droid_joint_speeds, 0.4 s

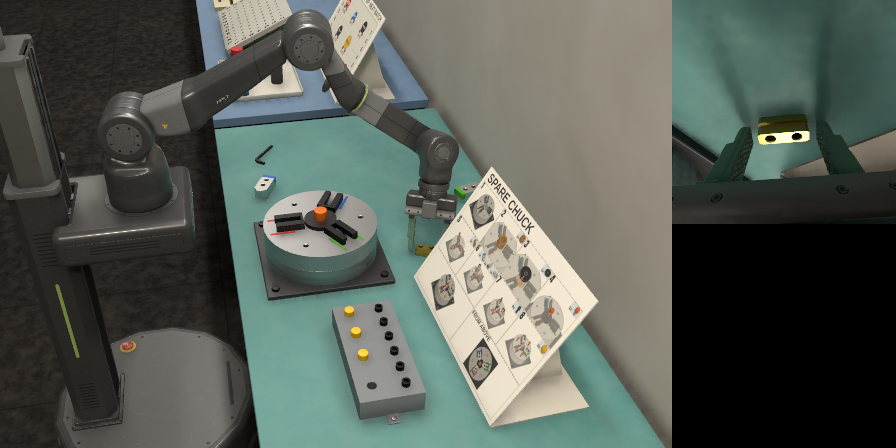R joints 7 72 54 -20 61 -61, 688 -205 24, -13 -28 -95, 90 -43 0, 62. Torso joints 509. Base. Camera 230 -1480 1051, 15 80 -59, 98 -19 0

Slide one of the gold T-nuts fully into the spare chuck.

[0.00, 0.00, 0.00, 0.00, 0.00, 0.00, 0.69, 0.000, 0.000, 0.000, 0.000]
